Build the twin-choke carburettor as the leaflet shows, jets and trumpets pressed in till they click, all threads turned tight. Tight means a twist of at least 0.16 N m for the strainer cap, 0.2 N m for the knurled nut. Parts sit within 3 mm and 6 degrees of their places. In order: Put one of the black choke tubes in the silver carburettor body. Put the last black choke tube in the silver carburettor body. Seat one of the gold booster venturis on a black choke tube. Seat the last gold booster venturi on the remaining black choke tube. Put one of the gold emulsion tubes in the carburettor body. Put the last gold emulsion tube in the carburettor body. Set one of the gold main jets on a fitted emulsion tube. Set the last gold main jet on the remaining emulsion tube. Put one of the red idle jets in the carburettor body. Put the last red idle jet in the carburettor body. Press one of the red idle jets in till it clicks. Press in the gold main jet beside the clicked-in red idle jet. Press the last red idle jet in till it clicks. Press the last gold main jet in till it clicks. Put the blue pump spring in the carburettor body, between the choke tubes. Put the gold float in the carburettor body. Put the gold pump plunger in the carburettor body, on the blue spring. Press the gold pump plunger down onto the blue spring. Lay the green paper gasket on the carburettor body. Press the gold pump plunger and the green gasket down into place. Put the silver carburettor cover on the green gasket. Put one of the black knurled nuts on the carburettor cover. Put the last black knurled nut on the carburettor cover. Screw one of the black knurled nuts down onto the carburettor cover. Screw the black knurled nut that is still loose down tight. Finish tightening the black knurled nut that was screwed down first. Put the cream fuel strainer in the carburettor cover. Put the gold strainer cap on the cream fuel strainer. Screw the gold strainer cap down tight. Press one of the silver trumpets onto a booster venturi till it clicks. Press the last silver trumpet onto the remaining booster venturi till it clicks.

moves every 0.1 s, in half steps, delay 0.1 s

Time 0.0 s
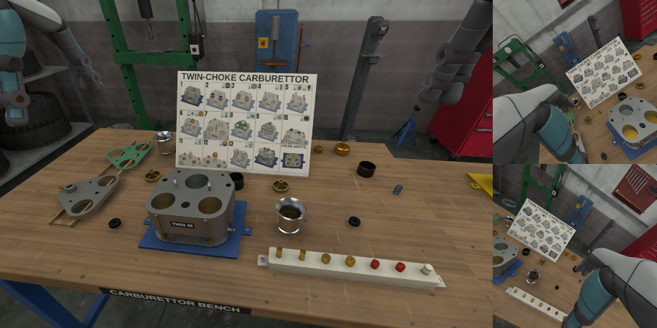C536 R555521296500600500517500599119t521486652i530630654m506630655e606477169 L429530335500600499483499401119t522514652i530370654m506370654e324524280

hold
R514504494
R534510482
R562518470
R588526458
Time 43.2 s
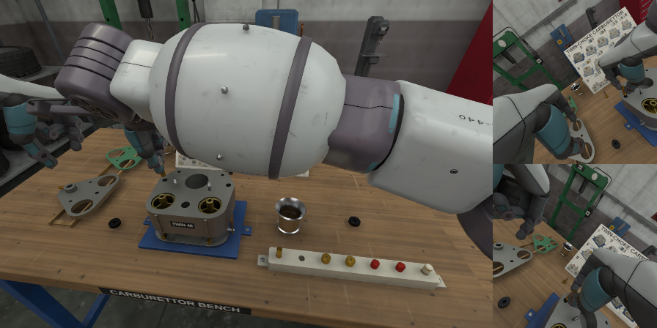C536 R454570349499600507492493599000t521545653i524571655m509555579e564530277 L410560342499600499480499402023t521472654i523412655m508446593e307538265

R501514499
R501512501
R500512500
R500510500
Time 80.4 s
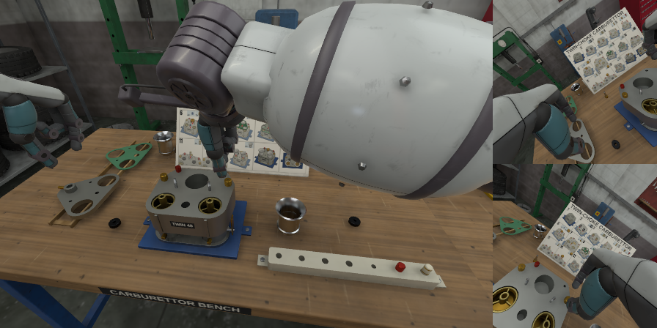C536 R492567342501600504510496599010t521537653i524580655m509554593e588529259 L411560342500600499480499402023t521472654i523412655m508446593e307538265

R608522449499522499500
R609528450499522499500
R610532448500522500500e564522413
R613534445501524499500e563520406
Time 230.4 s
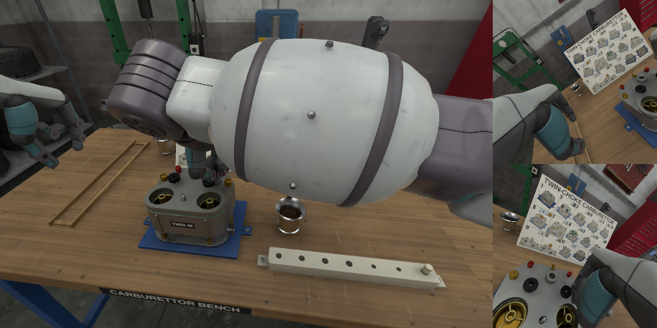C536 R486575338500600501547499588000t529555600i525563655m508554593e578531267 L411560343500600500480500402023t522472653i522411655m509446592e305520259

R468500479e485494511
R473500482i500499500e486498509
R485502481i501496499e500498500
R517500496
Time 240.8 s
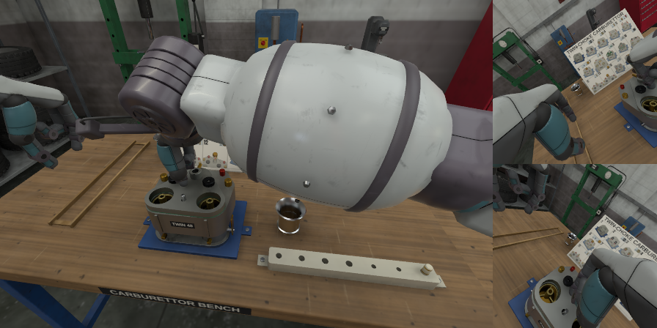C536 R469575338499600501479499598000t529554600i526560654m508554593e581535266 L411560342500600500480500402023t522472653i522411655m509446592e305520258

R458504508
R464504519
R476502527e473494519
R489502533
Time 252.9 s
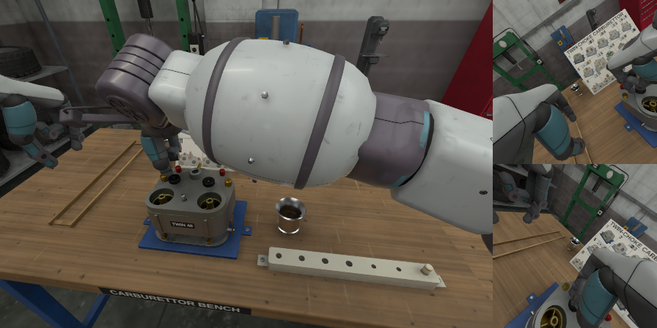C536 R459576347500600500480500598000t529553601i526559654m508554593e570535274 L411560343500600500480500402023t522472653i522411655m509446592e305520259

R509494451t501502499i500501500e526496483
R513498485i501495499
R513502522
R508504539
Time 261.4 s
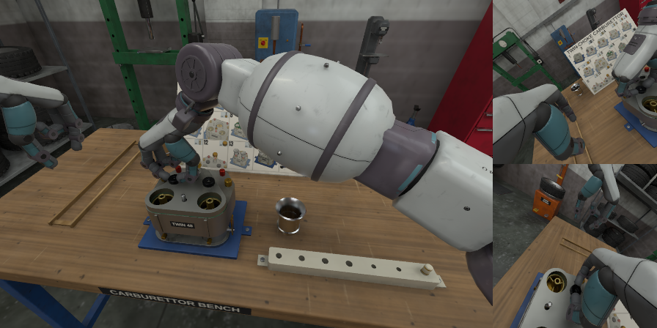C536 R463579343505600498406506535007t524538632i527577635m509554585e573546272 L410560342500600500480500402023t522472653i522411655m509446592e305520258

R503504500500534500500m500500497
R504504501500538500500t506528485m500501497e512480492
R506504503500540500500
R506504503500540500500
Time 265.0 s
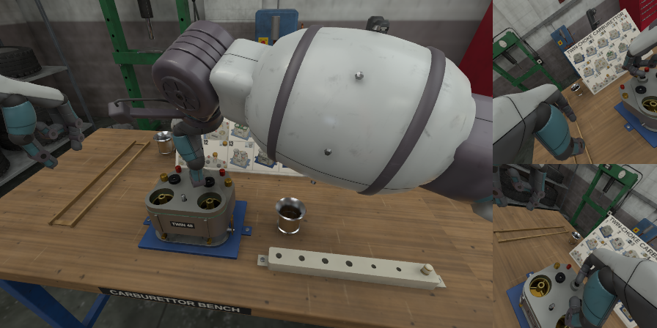C536 R476573341501600495473505596017t524532633i526584635m508554593e583534264 L410560342500600500480500402023t522472653i522411655m509446592e305520259

R528500496500532497500
R515500498500518497500
hold
hold
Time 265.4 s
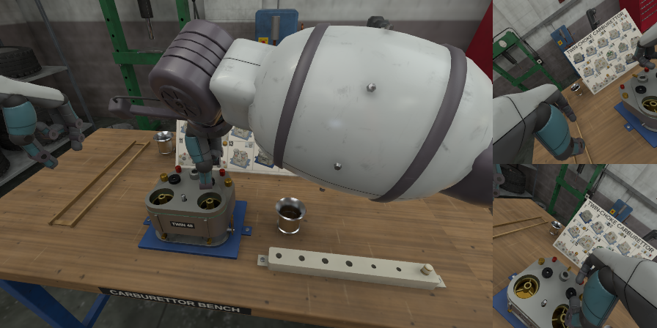C536 R482573340500600494498506600017t524532633i526584635m508554593e585532262 L410560342500600500480500402023t522472653i522411655m509446592e305520259

hold
R500512500
R500522500
R499528501e504510498
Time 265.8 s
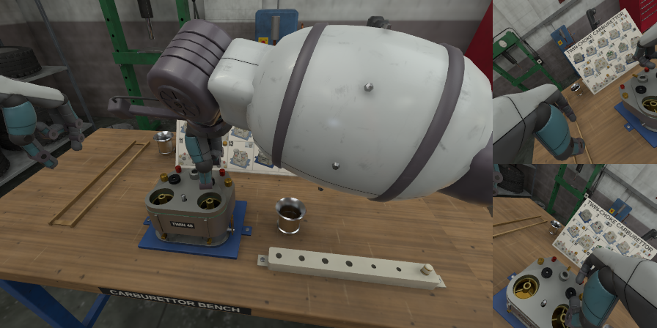C536 R482574340500600494498506600017t524532633i526584635m508554593e585533263 L410560342500600500480500402023t522472653i522411655m509446592e305520259

R499524501t500502500i500498500e500504500
R499516499t500505500i500495500
R499508499
R500504500i500495500
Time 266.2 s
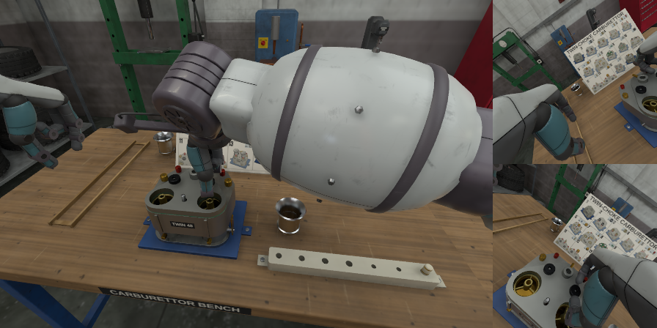C536 R482579340500600494498506600014t524534633i526583635m509554593e585534263 L410560342500600500480500402023t522472653i522411655m509446592e305520259

Ri500495500
Rt500496500i500495500
R500502500t500498499i500499499
Rt501502498i501498498m500500497
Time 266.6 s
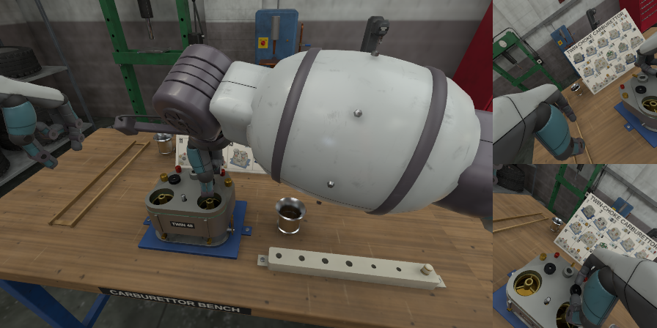C536 R482579340500600494498506600010t524536634i526578636m509554593e585534263 L410560342500600500480500402023t522472653i522411655m509446592e305520258

Rt501506498i501495497m500499496
Ri501496498
Ri500496499m500500496
Rt500504499i501495499m500500496
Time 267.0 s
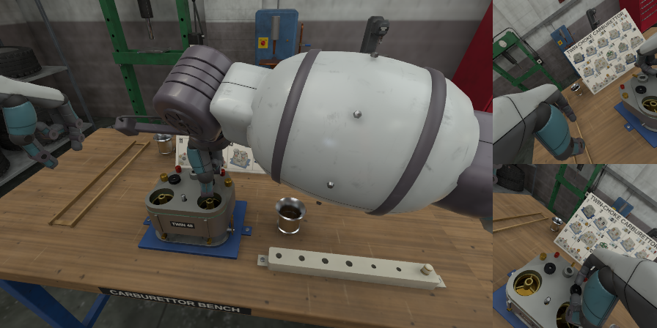C536 R482579340500600494498506600008t524537632i527577634m509553589e585535263 L410560342500600500480500402023t522472653i522411655m509446592e305520259

Rt501509497i502490496m500500496
R500498500501504501500t501511496i502488495m500500496
R501498499501514501500t501512496i502486494m500500496
R501500499500526500500t501513495m500500496
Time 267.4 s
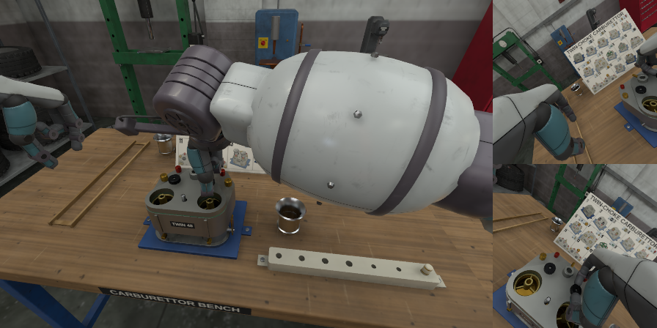C536 R482579340500600494499506600006t524538632i527576635m509554585e585535263 L410560342500600500480500402023t522472653i522411655m509446592e305520259

R501500499500534500500t501515494i503484492
R500500497500536500500t502518492i504481490m500501497
R500500497500538500500t502520491i504479489e476486518
R500500497501538499500t503521490i504478487m500502498
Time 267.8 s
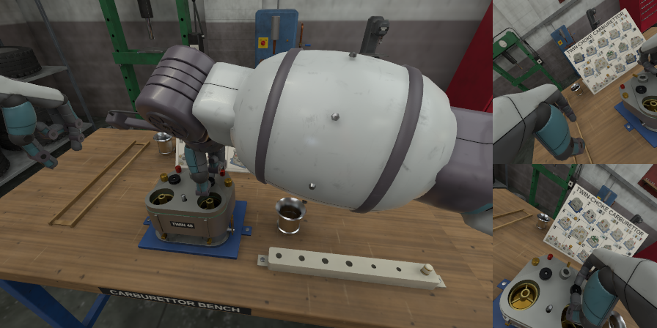C536 R482579340498600494521506598006t524538633i527576636m509554581e581534265 L410560342500600500480500402023t522472653i522411655m509446592e305520258

R500500497501538499500t504524488i502476485
R500500497501538499500t505526486i503474483
R501500499501538499500t505528485i505472481
R501500499501538499500e471476517
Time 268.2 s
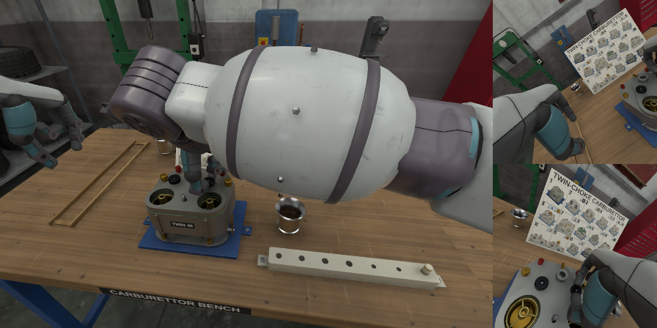C536 R482579340496600495547506588007t524539633i527576636m509556579e576532270 L410560343500600500481500402023t522472653i522411655m509446592e305520259

R500500497501538499500e472456513
R500500497500538497500e467446513
R500500497500538497500e467448510 Le500500500
R501500496501538499500e467450510 Le499502499
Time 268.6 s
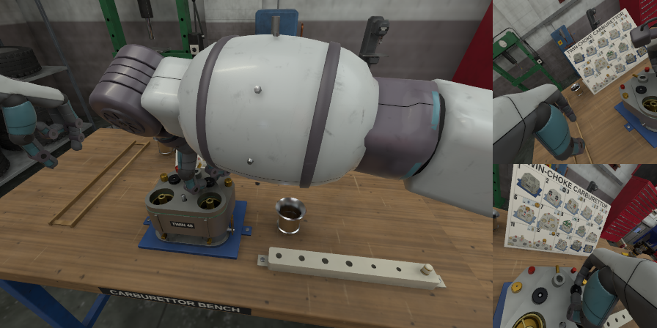C536 R482579340495600496569507572006t524539633i526576636m509556579e570525273 L410560343500600500480500402023t522472653i522411655m509446592e305520259

R501500496501538499500e465452509
R501500496500538497500e462452509
R501500496500538497500e459454509
R501500496500538497500e459450507
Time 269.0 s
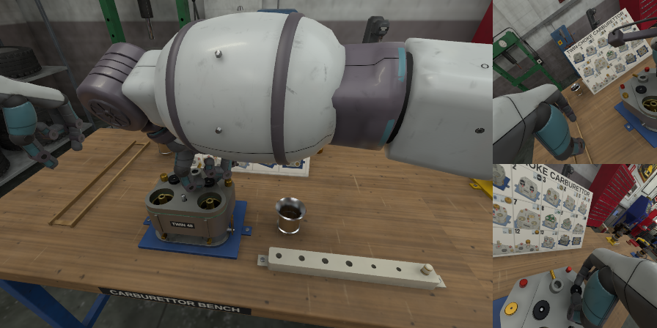C536 R481579339493600497586507550006t523539633i527576636m509556579e563516275 L410560343500600500480500402023t522472653i522411655m509446592e305520259

R501500496500538497500e461454505
R501500496500540497500e458456505
R501500496501540499500e459458504
R500500494501538499500e459462504
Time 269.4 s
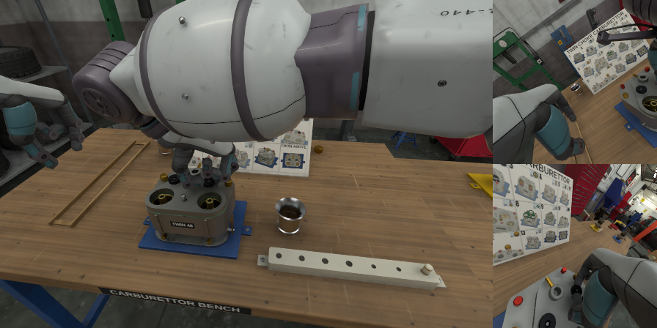C536 R481579339493600499597507525006t521539633i527576636m509556579e555507276 L410560343500600500480500402023t522472653i522411655m509446592e305520259

R501500496500526497500
hold
Re492492500
hold
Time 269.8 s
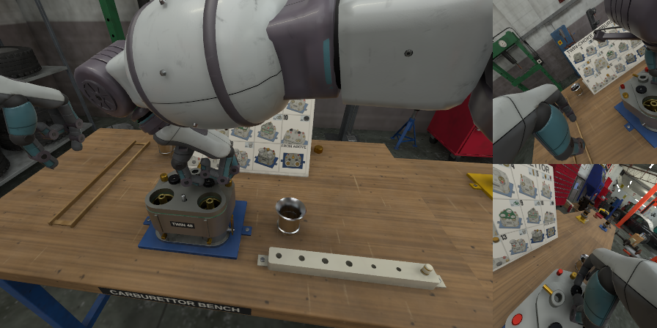C536 R481579340493600500600507506006t519539632i527575636m509556579e550502276 L410560343500600500480500402023t522472653i522411655m509446592e305520259

Rt511528485
R501498499500500500500
hold
hold
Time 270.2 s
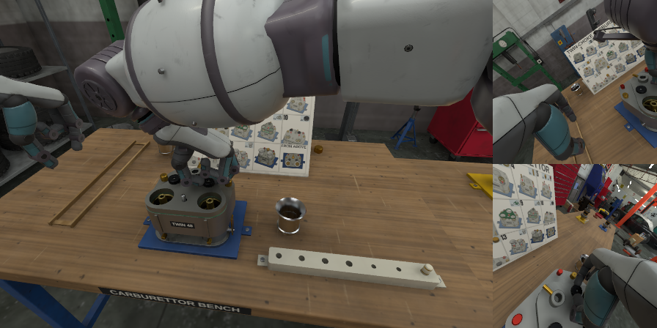C536 R481579340493600500600507506006t519539633i527575636m509556579e550501276 L410560343500600500480500402023t522472653i522411655m509446592e305520259

hold
R500500500500500500500
hold
hold
hold
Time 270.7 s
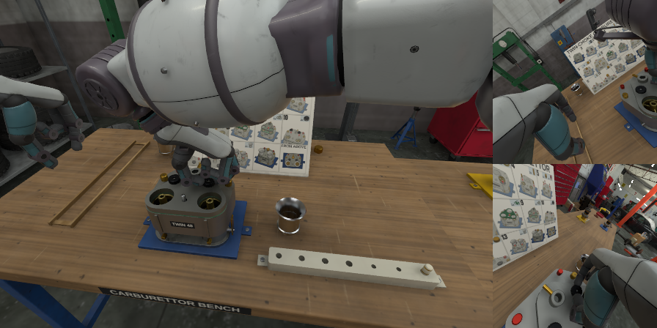C536 R481579340492600500599508507006t519539633i527575636m509556579e550501276 L410560342500600500480500402023t522472653i522411655m509446592e305520258

Rt512528485
R500500497500500497500t508516493i503483491
R500500497501496496500t501502499i500498499e493484496
R498500496501492496500t500499500i499500500e490474494
R500500497500490497500i499501500e492472491
R500500497500492500500t499499500
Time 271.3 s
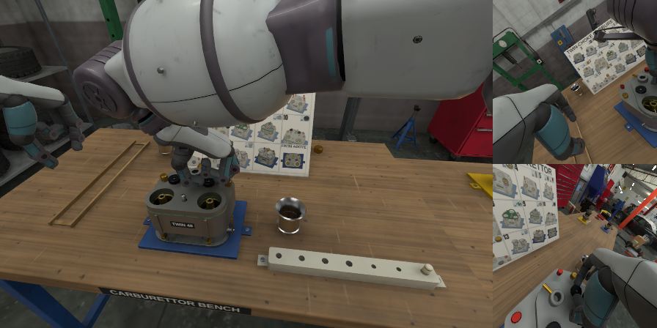C536 R481579339494600500599506510007t520538633i527577636m509556579e549499275 L410560343500600500480500402023t522472653i522411655m509446592e305520259

R500500497500494500500t499499500i500500499
R500498500t499495500i500504499
R499498501500498500500t502491502i499509499m500499506
Rt504493500i499508499m500500507
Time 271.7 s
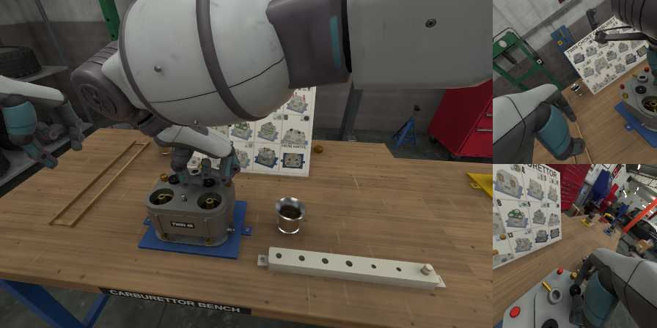C536 R481579339494600500599506515010t519536633i526578636m509556579e549497274 L411560342500600500480500402023t522472653i522411655m509446592e305520259

Rt504498500i499504499m500500507
Rt503502500i500499500m500500507
R500500500500492500500t502503500m500499506e501492496
R500498500500480500500m500499506
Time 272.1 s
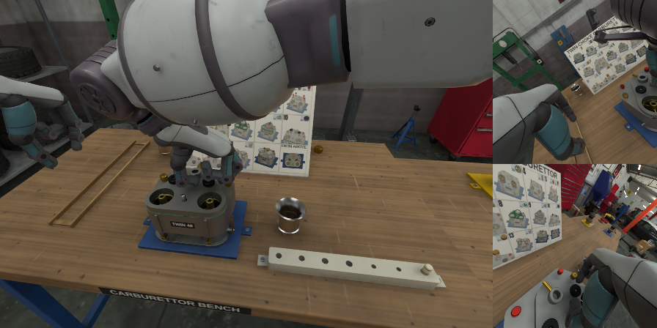C536 R481579339494600500599506515019t523530633i525585635m509555587e549497274 L410560342500600500480500402023t522472653i522411655m509446592e305520259

R503498500500466500500
R503498500500450500500
R503498500499446501500e540496479
R503498500499454501500
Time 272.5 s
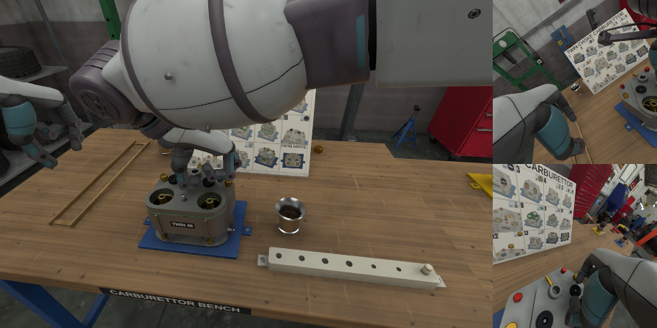C536 R481578339495600498592506538016t524532633i526584635m509554593e554495272 L410560342500600500480500402023t522472653i522411655m509446592e305520258

R501500501501462501500
R501500501501464501500
R500500503500458500500e536504481
R501500501499450501500
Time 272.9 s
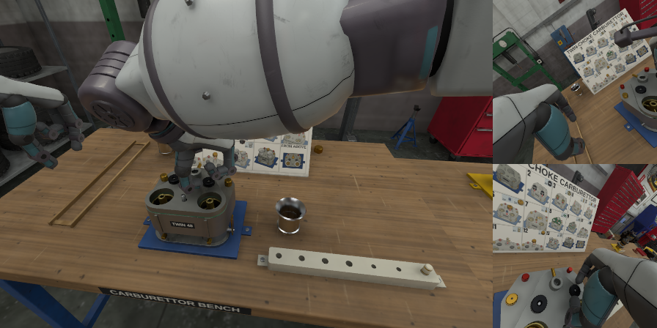C536 R482578339495600496576506565016t524532633i526584635m509554593e561496268 L410560342500600500480500402023t522472653i522411655m509446592e305520258

R501500501500448503500e548508473
R501498501501456501500
R501500501501462501500
R499500501499462501500
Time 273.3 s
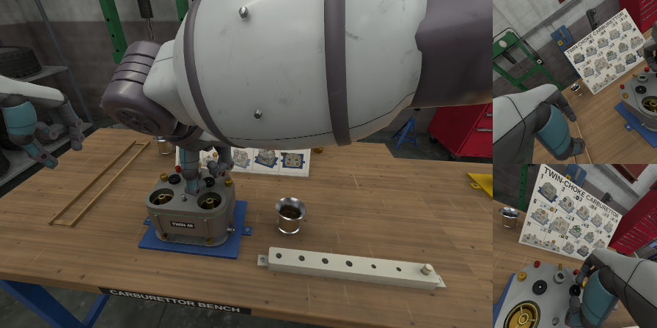C536 R482578340497600495549506587016t524532633i526584635m509554593e569497263 L411560342500600500480500402023t522472653i522411655m509446592e305520258

R501502501499458501500e537514479
R500500503499450501500
R501500501500448503500
R501500501500458503500
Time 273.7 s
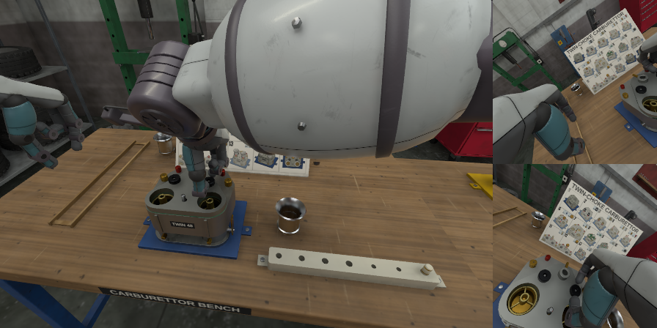C536 R482578340499600493519507598016t524532633i526584635m509554593e576500260 L410560342500600500480500402023t522472653i522411655m509446592e305520258

R501500501501474501500
Re509500492
hold
hold
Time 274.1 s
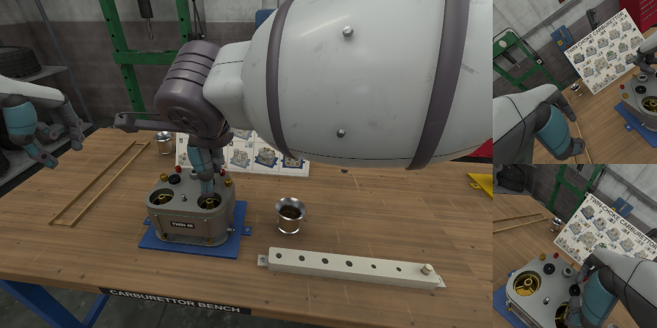C536 R482578340500600494498506600016t524532633i526584635m509554593e581503257 L411560342500600500480500402023t522472653i522411655m509446592e305520258

hold
R500502500t500502500i500497500
R500504500t500504500i500495500
R499506501i500495500
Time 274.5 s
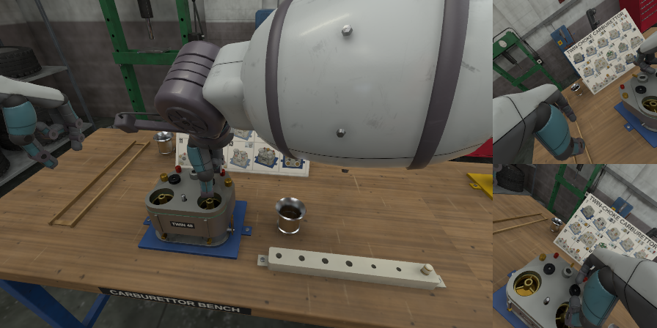C536 R482578340500600494498506600015t524533633i526582635m509554593e581503257 L410560342500600500480500402023t522472653i522411655m509446592e305520259

Rt500503500i501495500
R500502500t500502500i501495500
Rt500498500i501495500
Rt500500499i500498499
Rt500503498i500496497m500500497
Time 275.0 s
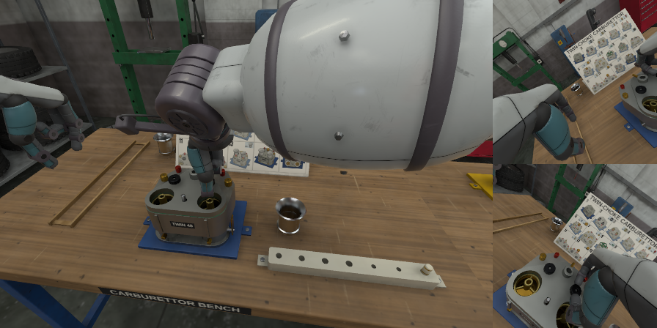C536 R482579340500600494498506600009t524535633i527577636m509554593e581503257 L410560342500600500480500402023t522472653i522411655m509446592e305520259

Rt501506498i501494497m500499496
Rt501505498
Rt501508497i502490496m500500496
R500500497t502517493i503482491m500500496
